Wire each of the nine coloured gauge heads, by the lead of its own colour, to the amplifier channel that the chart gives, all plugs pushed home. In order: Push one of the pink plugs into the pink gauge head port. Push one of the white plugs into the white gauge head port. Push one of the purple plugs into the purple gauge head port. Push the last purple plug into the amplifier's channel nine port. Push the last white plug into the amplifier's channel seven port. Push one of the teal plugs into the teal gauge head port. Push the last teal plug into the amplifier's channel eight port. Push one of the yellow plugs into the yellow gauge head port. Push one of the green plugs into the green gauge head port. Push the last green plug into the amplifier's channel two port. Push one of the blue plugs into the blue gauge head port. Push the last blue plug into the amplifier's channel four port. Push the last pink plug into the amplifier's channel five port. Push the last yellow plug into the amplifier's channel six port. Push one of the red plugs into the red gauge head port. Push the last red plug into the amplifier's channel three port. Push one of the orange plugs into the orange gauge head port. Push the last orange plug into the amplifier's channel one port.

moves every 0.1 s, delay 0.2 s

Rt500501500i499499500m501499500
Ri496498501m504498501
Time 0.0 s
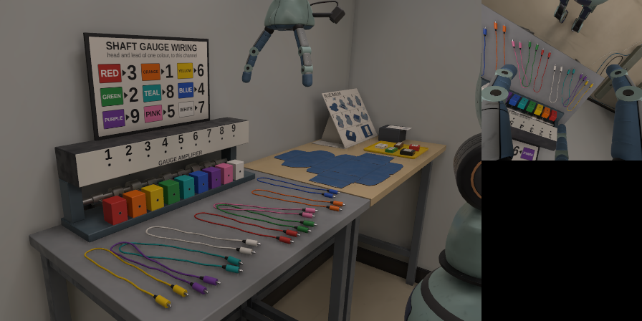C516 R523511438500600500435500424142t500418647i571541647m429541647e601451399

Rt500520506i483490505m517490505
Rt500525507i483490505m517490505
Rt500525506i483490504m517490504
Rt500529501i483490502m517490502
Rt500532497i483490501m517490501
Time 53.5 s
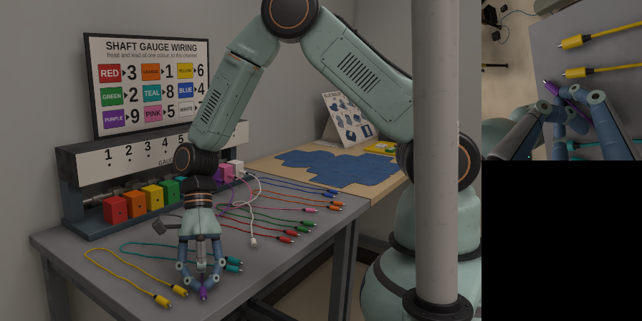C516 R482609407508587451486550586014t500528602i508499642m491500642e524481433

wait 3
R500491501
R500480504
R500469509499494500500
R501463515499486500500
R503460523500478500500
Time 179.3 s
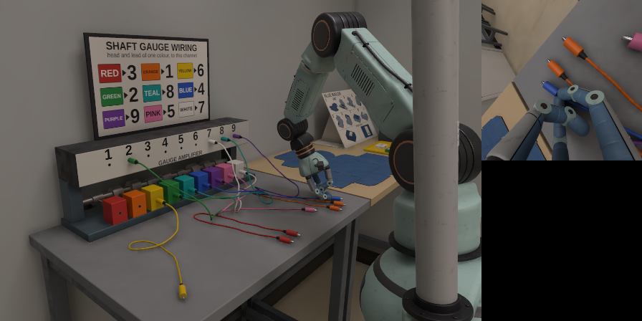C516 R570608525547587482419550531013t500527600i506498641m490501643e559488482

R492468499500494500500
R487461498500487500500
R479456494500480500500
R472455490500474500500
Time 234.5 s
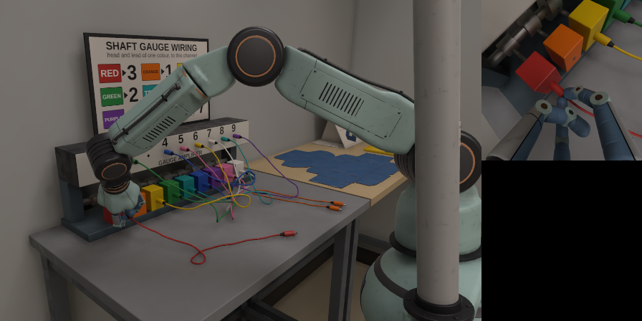C516 R427598465487577562583543464016t500528599i509506643m492505644e507502425

Rt500500502i488497493m513497493
hold
hold
Ri507504499m493504499
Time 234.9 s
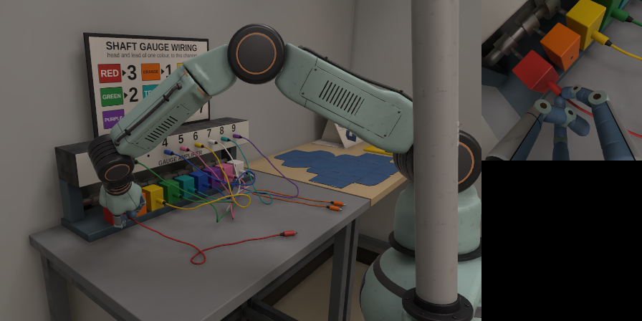C516 R428598465487577562583543464014t500528601i509502643m492501643e508501425

Rt500500498
Ri507504499m493504499
Ri507505501m491506502
Ri502503504m497504504
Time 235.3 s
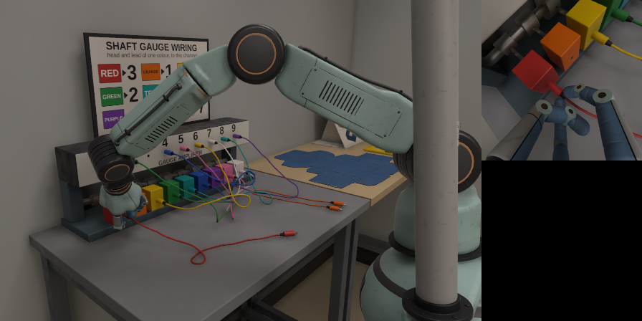C516 R428598465487577562583543464019t500528601i512504641m489503642e508501425

Ri498501503m501502503
Rt500500501m503500502
Rt500500502i498500502
Rm501500501
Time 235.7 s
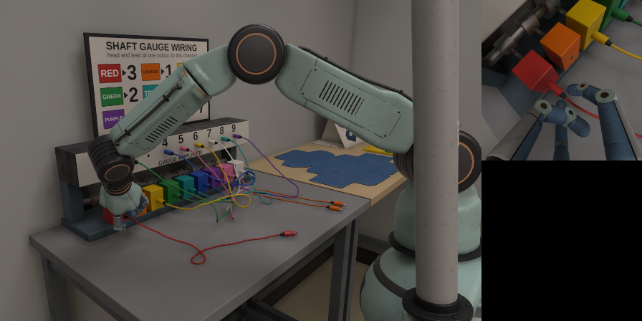C516 R428598465487577562583543464028t500528600i517509645m483509645e508501425

Rt500500502
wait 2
R506494495
R512486490
R520477485499503500500
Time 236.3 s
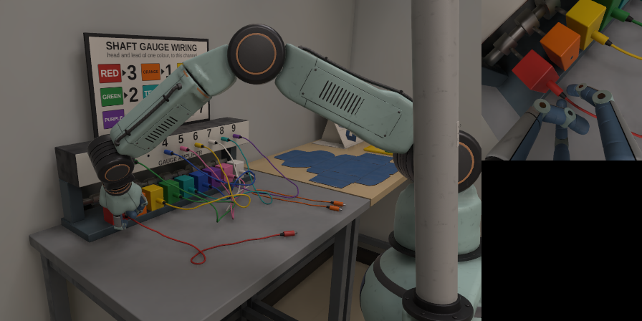C516 R428598465487577562583543464026t500528603i515509647m485508646e508501425

R527472482498508501500
R534471482497517503500
R539473483495525506500
R542478486493530509500
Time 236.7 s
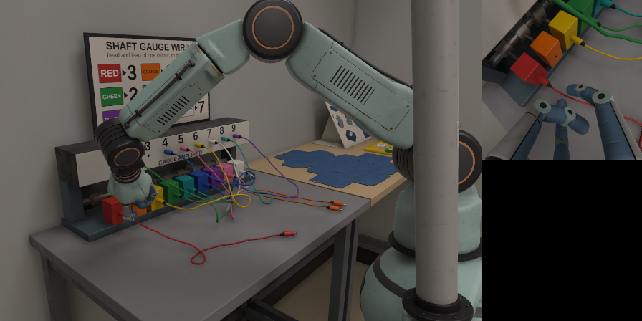C516 R436590459489578562580544459026t500528603i515509646m485508646e514490422

R543484490493532511500
R543489494495532513500
R544492497496533514500
R544496499497533513500
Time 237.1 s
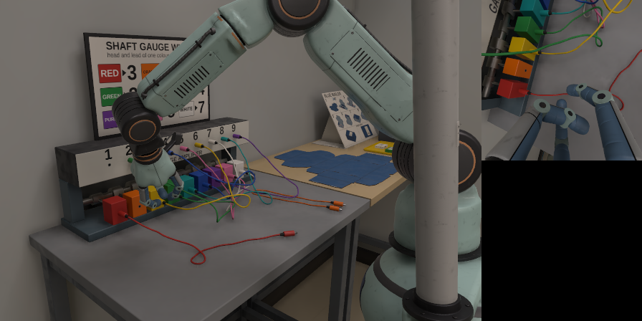C516 R454580453502583556551548428026t500528603i515509646m485508646e524479421

R543499501499532512500
R544502502501533510500
R545504503502534509500
R545508505502534505500
